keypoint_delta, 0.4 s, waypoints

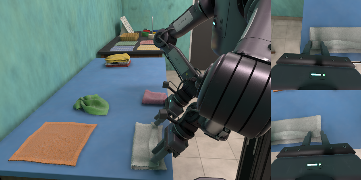R 75 477 741, -67 74 7, 9 -1 100, 32. L 48 482 532, -62 78 9, 16 1 99, 32. Base. Camera 1285, -2 41 91, 100 4 0

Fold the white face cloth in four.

R463437565556536486549537486 L468439524562528519535528517 B500500500
